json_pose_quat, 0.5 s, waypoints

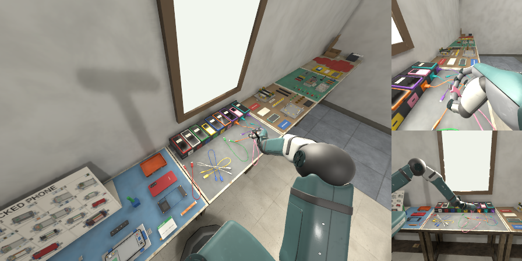R 621 432 142, 11 70 -71, 99 -14 2, 4, tips 18 31 107, 24 56 108, 6 45 63. Base. Head 52 50. Camera -12 234 825, 40 51 -77, 79 -62 0
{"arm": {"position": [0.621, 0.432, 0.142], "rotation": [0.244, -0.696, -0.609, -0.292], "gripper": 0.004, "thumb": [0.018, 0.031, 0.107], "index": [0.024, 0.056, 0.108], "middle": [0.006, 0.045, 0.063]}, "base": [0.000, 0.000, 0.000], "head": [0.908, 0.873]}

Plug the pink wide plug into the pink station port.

{"arm": {"position": [0.644, 0.492, 0.052], "rotation": [0.256, -0.681, -0.619, -0.295], "gripper": 0.000, "thumb": [0.019, 0.040, 0.101], "index": [0.022, 0.040, 0.097]}, "base": [0.000, 0.000, -0.001]}
